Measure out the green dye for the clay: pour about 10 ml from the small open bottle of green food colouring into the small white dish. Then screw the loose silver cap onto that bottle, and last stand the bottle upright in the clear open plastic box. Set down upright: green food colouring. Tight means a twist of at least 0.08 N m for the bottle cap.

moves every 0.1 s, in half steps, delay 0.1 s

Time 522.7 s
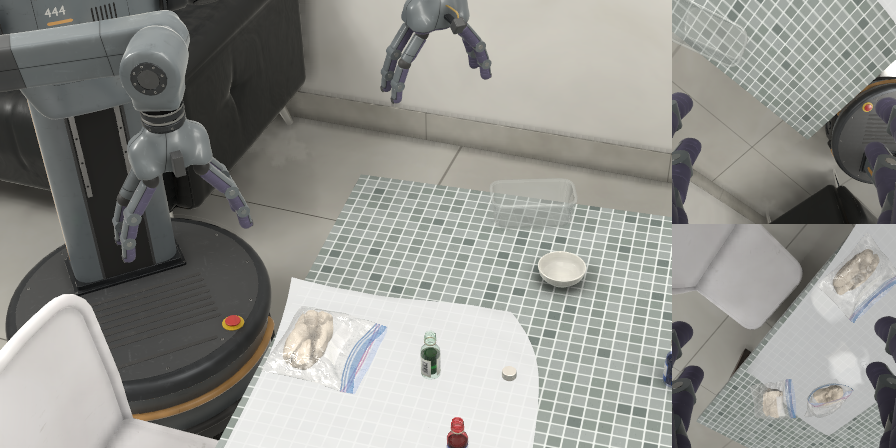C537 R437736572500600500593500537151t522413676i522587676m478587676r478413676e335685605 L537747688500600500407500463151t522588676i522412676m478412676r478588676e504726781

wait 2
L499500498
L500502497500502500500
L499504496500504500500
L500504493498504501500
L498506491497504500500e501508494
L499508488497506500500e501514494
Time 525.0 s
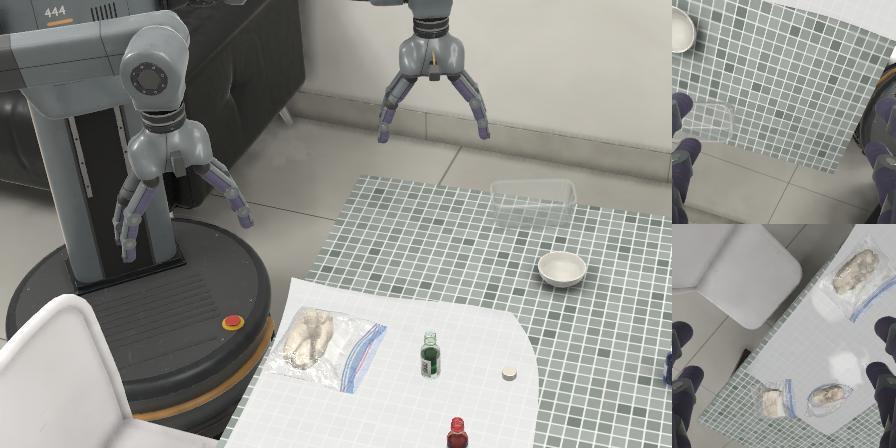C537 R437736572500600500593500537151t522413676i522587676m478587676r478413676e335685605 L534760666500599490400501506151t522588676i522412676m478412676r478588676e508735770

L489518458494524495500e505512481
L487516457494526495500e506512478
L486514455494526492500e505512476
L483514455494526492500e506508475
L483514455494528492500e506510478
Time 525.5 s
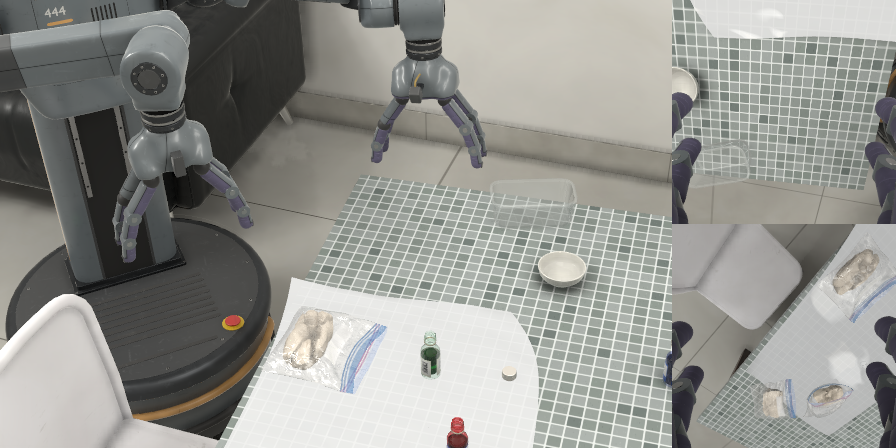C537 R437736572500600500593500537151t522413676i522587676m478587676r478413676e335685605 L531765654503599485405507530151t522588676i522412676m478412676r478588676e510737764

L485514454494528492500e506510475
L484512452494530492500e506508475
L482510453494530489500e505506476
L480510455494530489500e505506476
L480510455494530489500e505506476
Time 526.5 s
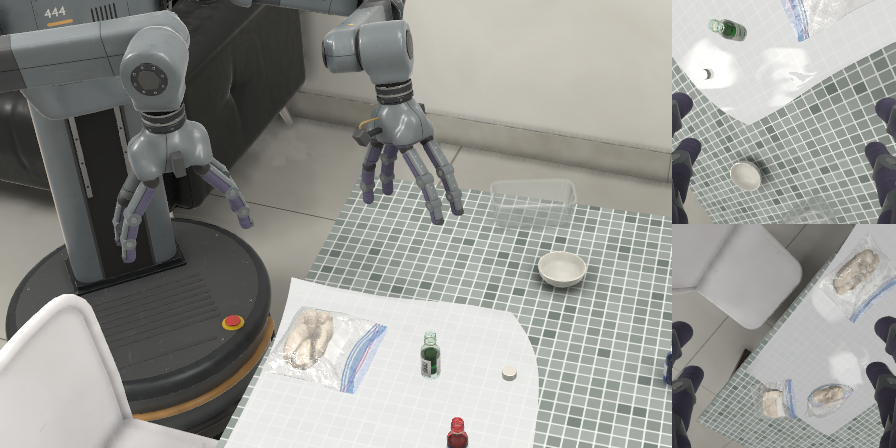C537 R437736572500600500593500537151t522413676i522587676m478587676r478413676e335685605 L522771628511596474441527576151t522588676i522412676m478412676r478588676e514737749

L483506461498532484500e507488480
L485504464498532484500e507488482
L483506465498530484500e507488482
L486504465498530484500e508484484
L486504468498530484500e506484485
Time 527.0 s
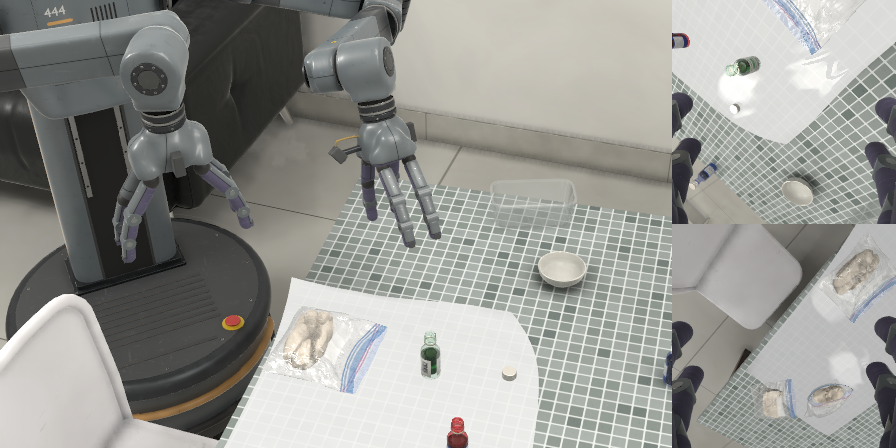C537 R437736572500600500593500537151t522413676i522587676m478587676r478413676e335685605 L517773617517593468471536589151t522588676i522412676m478412676r478588676e516735743

L487502470497528482500e505484484
L488502471498528481500e506482485
L489504473501530482500e506484485
L491504474499528483500e505484486
L490502477499526483500e504484489
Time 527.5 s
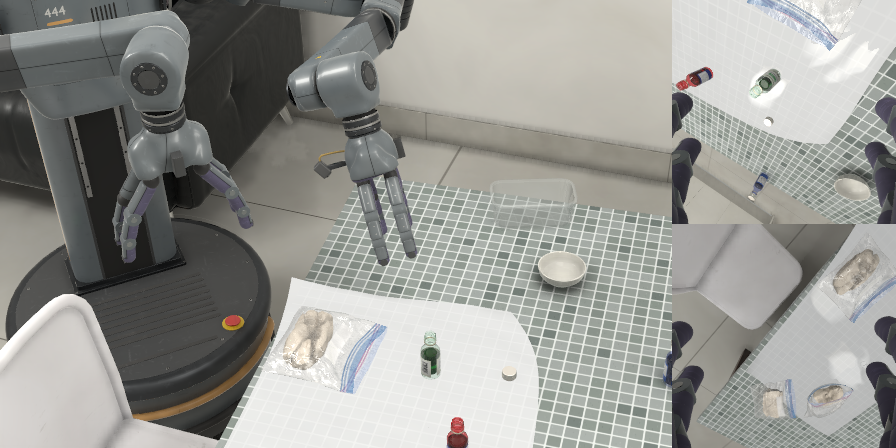C537 R437736572500600500593500537151t522413676i522587676m478587676r478413676e335685605 L514774608523590462504538593151t522588676i522412676m478412676r478588676e518731738

L493502480501526482500e504482489
L495502481501526482500e504482489
L497502482502524483500e504484492
L497502482502524483500e504484492
L496502485502522483500e504486495
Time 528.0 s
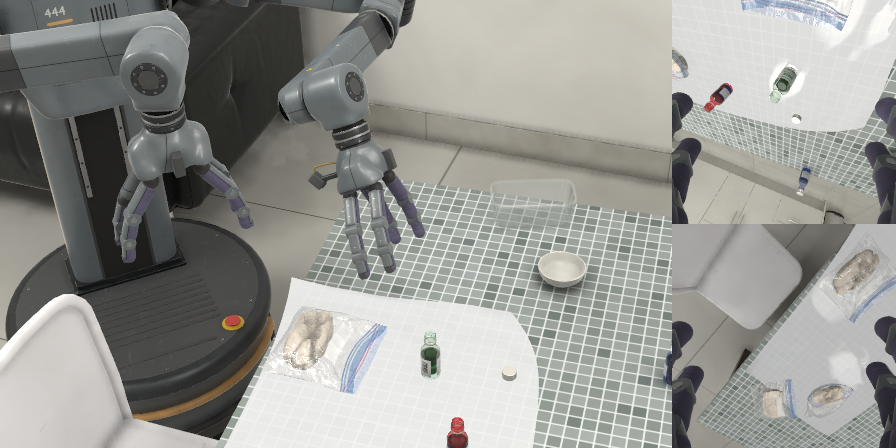C537 R437736572500600500593500537151t522413676i522587676m478587676r478413676e335685605 L513775602528586458533533588151t522588676i522412676m478412676r478588676e519727735

L498502487502522483500e502488493
L499502488502520483500e502486493
L502502489502520486500e502486496
L500502490502518486500e502486496
L502504493502516486500e502484496
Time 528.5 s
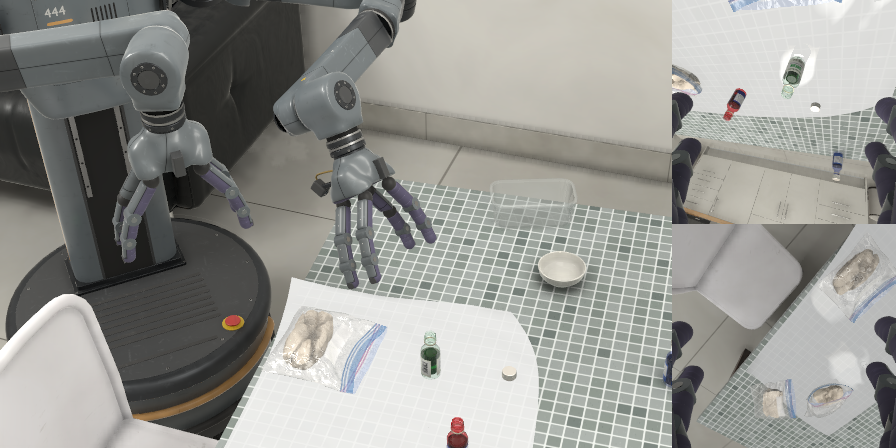C537 R437736572500600500593500537151t522413676i522587676m478587676r478413676e335685605 L512775598532583454556523580151t522588676i522412676m478412676r478588676e520723733

L502502493503516488500
L504502495503516488500e502488499
L502502496503514488500
L502500496503512488500e502490499
L502502496503512490500
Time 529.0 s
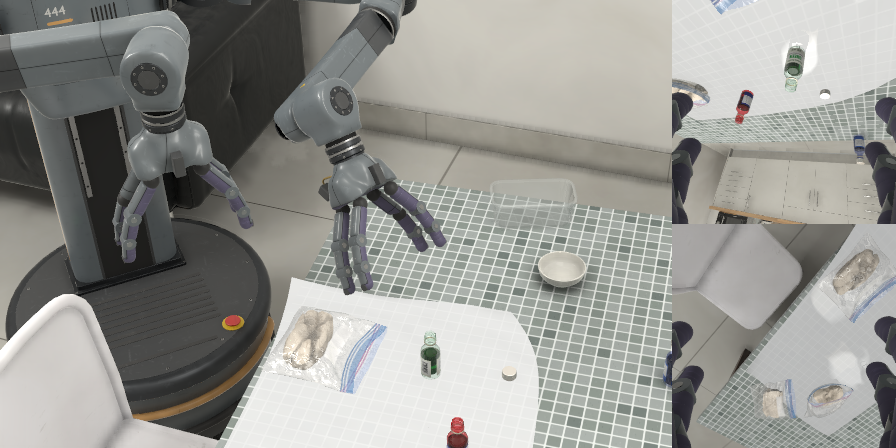C537 R437736572500600500593500537151t522413676i522587676m478587676r478413676e335685605 L513776596535580451570513571151t522588676i522412676m478412676r478588676e520720732

L505500496503512490500e502486499
L503502498501510492500
L503500498501508492500
L502504499502506493500
L502502499502506496500e500492497
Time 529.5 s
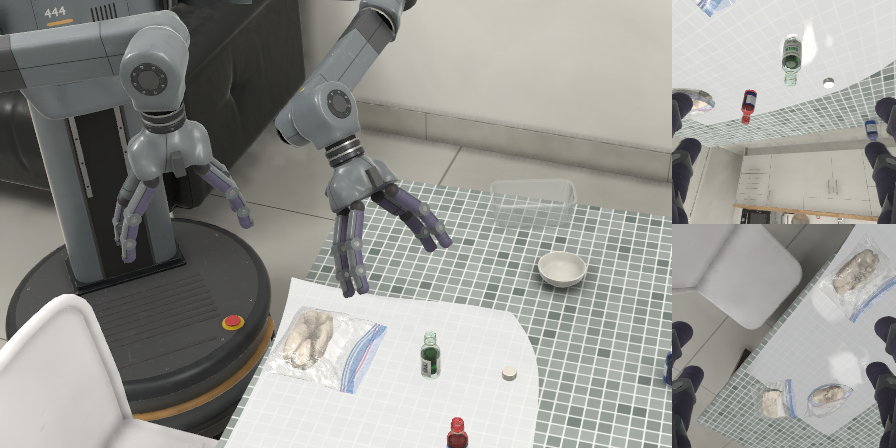C537 R437736572500600500593500537151t522413676i522587676m478587676r478413676e335685605 L514776595538577449577504563151t522588676i522412676m478412676r478588676e520718732

L502500499502506496500
L502498499
L500500500500502497500
hold
L500500500
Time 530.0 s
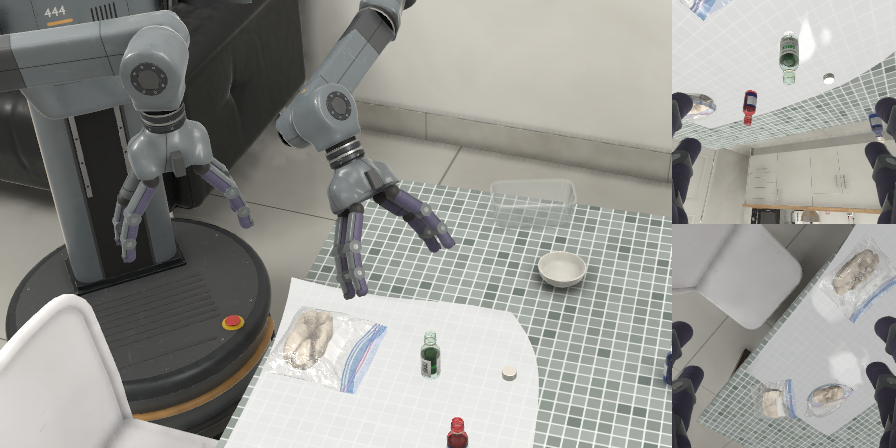C537 R437736572500600500593500537151t522413676i522587676m478587676r478413676e335685605 L515777594538577448580500560151t522588676i522412676m478412676r478588676e521717731

hold
hold
L500508500t500494500i500506500m500506500r500494500
L500514500t500488500i500512500m500512500r500488500
L500518500t500489500i500512500m500512500r500488500
L500518500t500491500i500511500m500511500r500489500
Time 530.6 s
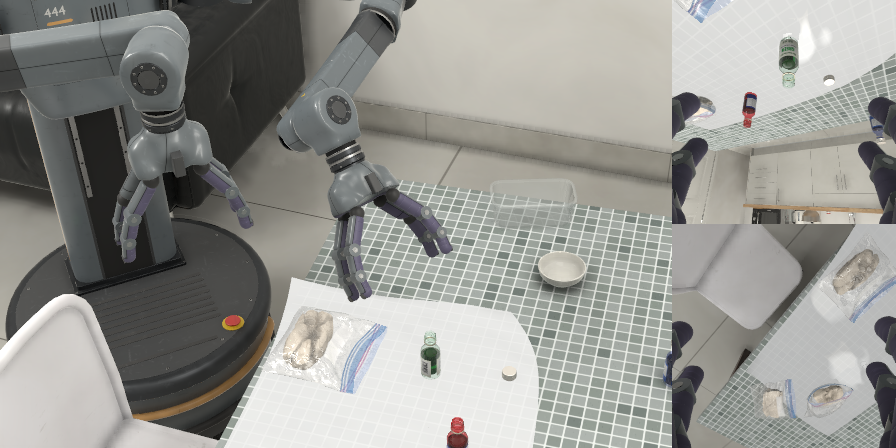C537 R437736572500600500593500537151t522413676i522587676m478587676r478413676e335685605 L515779594538577448580500560138t522579676i522421676m478421676r478579676e521717731

L500518500500502500500t500494500i500511500m500511500r500489500
L502520499t500495500i500511500m500511500r500489500
L502524499t500495500i500511500m500511500r500489500
L500528497t500493500i500511500m500511500r500489500
L502528496t500492500i500511500m500511500r500489500e500502493
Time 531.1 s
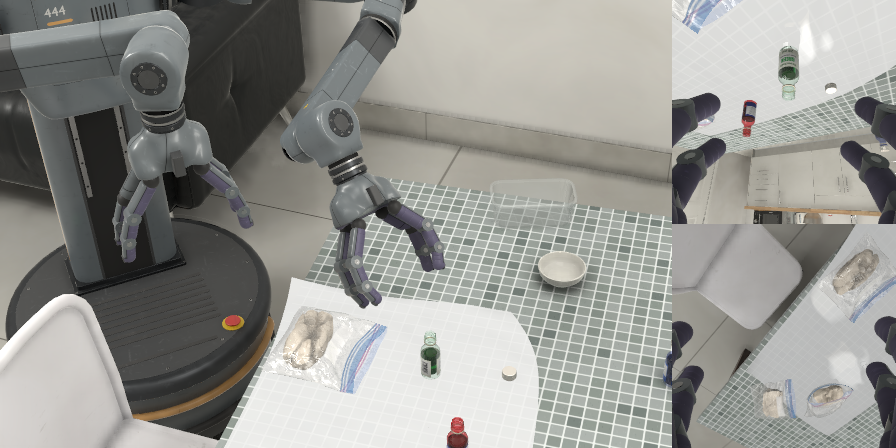C537 R437736572500600500593500537151t522413676i522587676m478587676r478413676e335685605 L515785594538577448581500559112t522569676i522438676m478438676r478563676e520719731

L502528496t500491500i500511500m500511500r500489500e500502493
L502526496t500491500i500512500m500512500r500488500e500504493
L503528498t500491500i500512500m500512500r500488500
L503526498t500491500i500510500m500510500r500490500
L502526496t500491500i500505500m500505500r500495500
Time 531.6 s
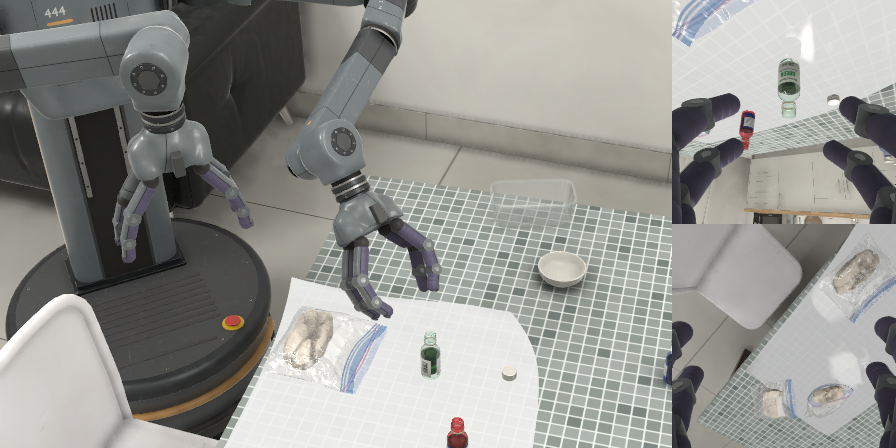C537 R437736572500600500593500537151t522413676i522587676m478587676r478413676e335685605 L516793593538577448581500559081t522555676i522455676m478455676r478545676e520720729

L504524495t500490500i500503500m500503500r500497500
L504524495t500498499i500505499m500505499r500495499
L502520496t500488498i500521496m500521496r500479496
L503516498t500495500i500501500m500501500r500499500
L502514499t500487499i500512498m500512498r500488498
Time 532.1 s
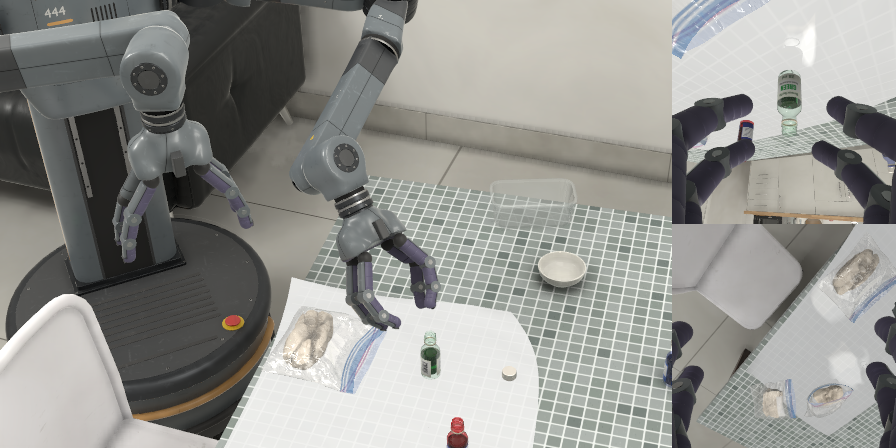C537 R437736572500600500593500537151t522413676i522587676m478587676r478413676e335685605 L517799592538577448581500559054t522542675i522469674m478469674r478531674e520722727

L500514497t500501501i500489502m500489502r500511502
L500512497i500492501m500492501r500508501
L502510499
L502506499
hold
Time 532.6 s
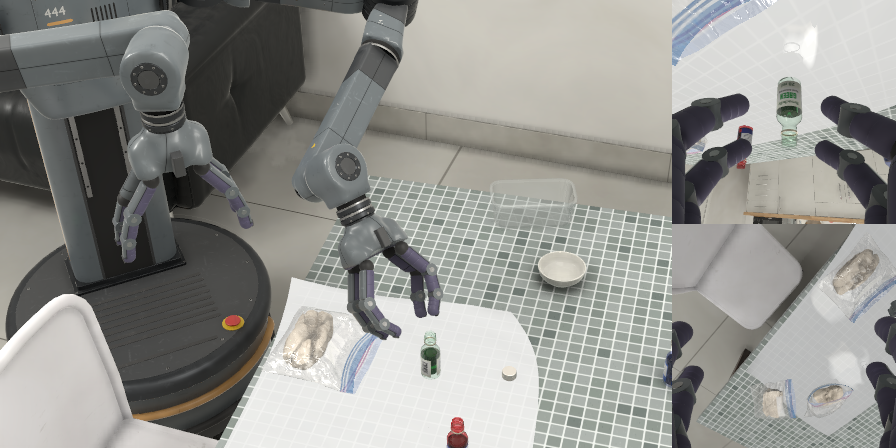C537 R437736572500600500593500537151t522413676i522587676m478587676r478413676e335685605 L517803591538577448581500559061t522540676i522460676m478460676r478540676e519724726

hold
hold
L504512499t500495500i500505500m500505500r500495500
L509524496
L514534492t500495500i500505500m500505500r500495500
L519538488t500499500i500501500m500501500r500499500
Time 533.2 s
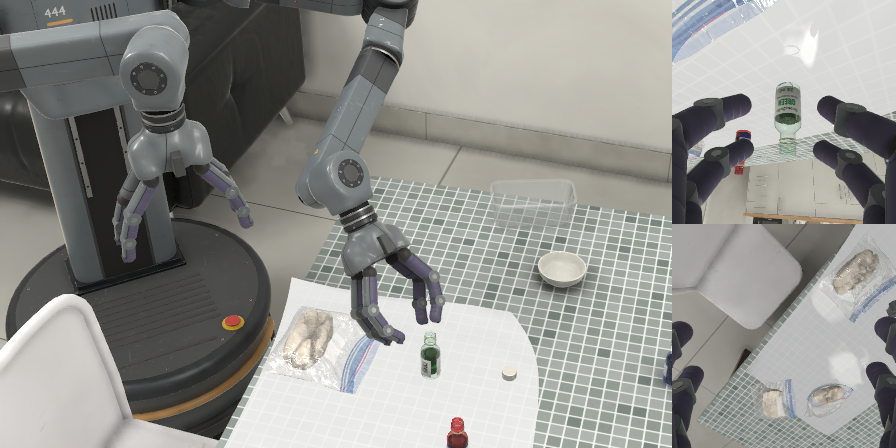C537 R437736572500600500593500537151t522413676i522587676m478587676r478413676e335685605 L519806590538577448581500559054t522536676i522463676m478463676r478537676e519725725

L516538485t500491498i500512497m500512497r500488497
L514530482t500497500i500503500m500503500r500497500
L512524486t500491498i500512497m500512497r500488497
L507516490t500502501i500497501m500497501r500503501
L504508495i500497501m500497501r500503501
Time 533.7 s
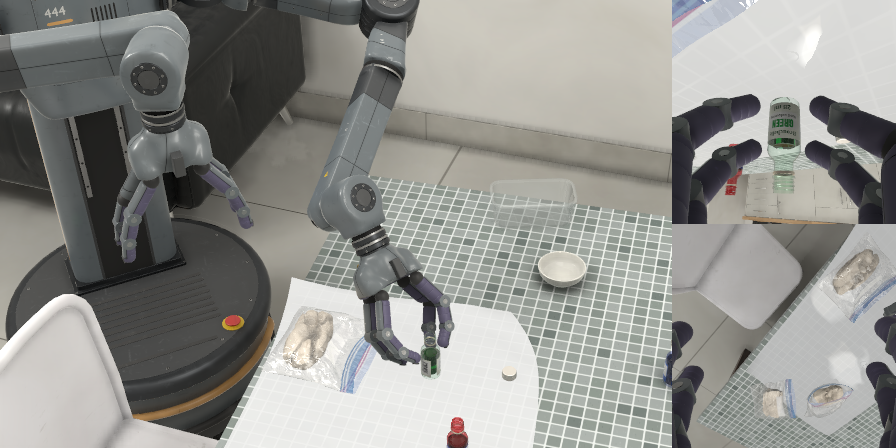C537 R437736572500600500593500537151t522413676i522587676m478587676r478413676e335685605 L523815586538577448581500559037t522529675i522472674m478472674r478528674e518728720

hold
hold
hold
Lm500507502r500493502
Lm500517495r500483495
Lm500517495r500483495
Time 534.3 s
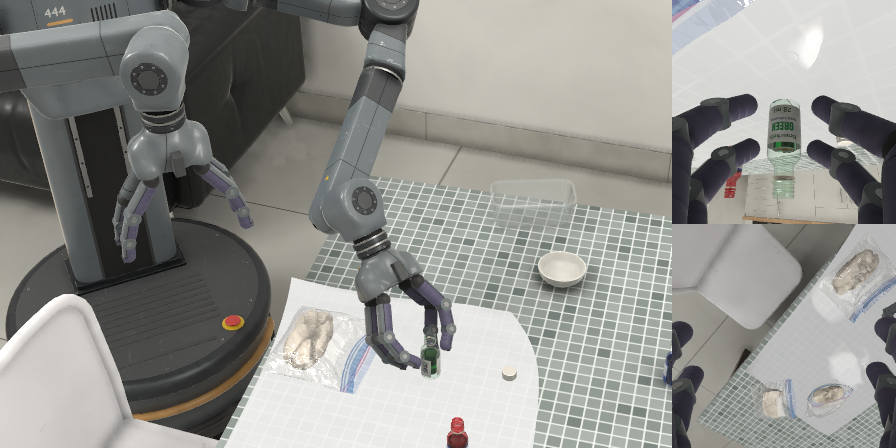C537 R437736572500600500593500537151t522413676i522587676m478587676r478413676e335685605 L523816586538577448581500559045t522532676i522468676m478470677r478530677e518729719

Lm500517494r500483494
Lm500516494r500484494
hold
Lm500516494r500484494
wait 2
L500482500
L501462502503502500500e505478504
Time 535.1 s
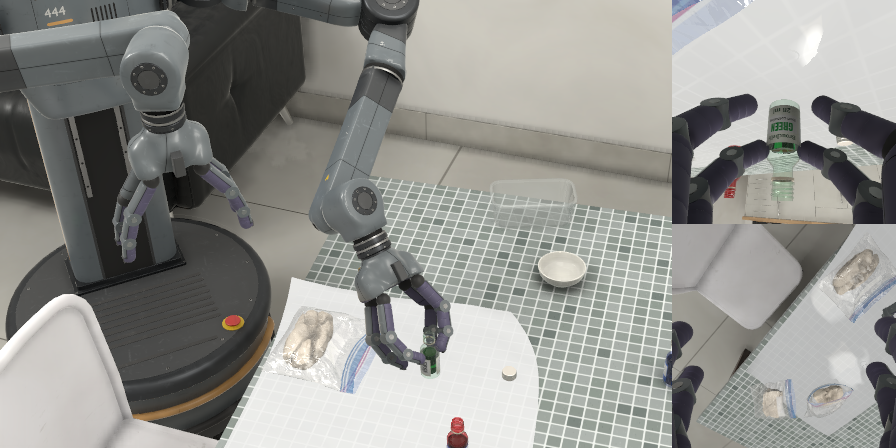C537 R437736572500600500593500537151t522413676i522587676m478587676r478413676e335685605 L523816586538577448581500559045t522532676i522468676m478478674r478522674e518729719

L505444504507504500500
L510436510509506498500
L529448525514510499500
L548468544520514500500
L565486559526518498500
